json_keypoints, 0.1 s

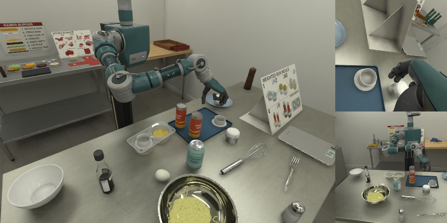R 604 47 159, -1 0 -100, 77 63 -1, 72, tips 15 3 124, 24 90 125, 6 90 125, -10 40 66, -22 39 59. Base. Camera 887 -652 568, -52 65 -55, 77 64 3
{"arm": {"points": [605.3, 47.4, 278.6, 568.9, 18.1, 158.9, 639.8, 76.3, 158.2], "thumb": [15.1, 3.3, 124.4], "index": [23.6, 90.0, 125.3], "middle": [6.2, 90.1, 125.3], "ring": [-9.9, 40.4, 66.1], "little": [-21.6, 38.7, 59.1]}, "base": [0.0, 0.0, 0.000]}

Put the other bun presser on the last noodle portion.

{"arm": {"points": [623.1, 88.3, 253.1, 587.3, 59.4, 133.0, 658.6, 117.8, 133.1], "thumb": [15.1, 3.5, 124.4], "index": [23.8, 90.1, 125.3], "middle": [6.2, 90.2, 125.3], "ring": [-10.0, 40.5, 65.4], "little": [-21.4, 39.0, 59.2]}, "base": [-0.2, -0.1, 0.000]}
